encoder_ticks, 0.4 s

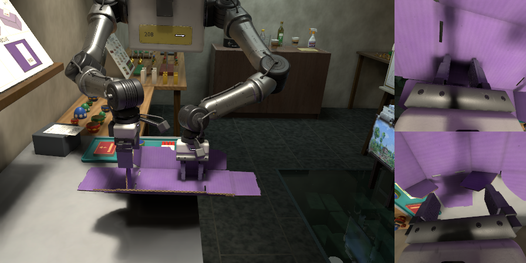R joints 57 3 -54 57 47 -98 -51, 619 -29 929, -5 0 -100, 100 5 -5, 94. L joints 59 29 -88 84 55 -70 65, 555 142 838, 18 1 -98, 6 -100 0, 39. Torso joints 423. Base. Camera 1422 180 1340, -92 -3 -38, -4 100 4
2699,2080,1429,2693,2578,938,1463,94,2723,2378,1046,3004,2671,1252,2783,39,423,0,0,2048

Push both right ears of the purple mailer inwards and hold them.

2674,2088,1432,2721,2594,903,1480,94,2716,2378,1042,3003,2665,1257,2784,40,422,0,0,2048
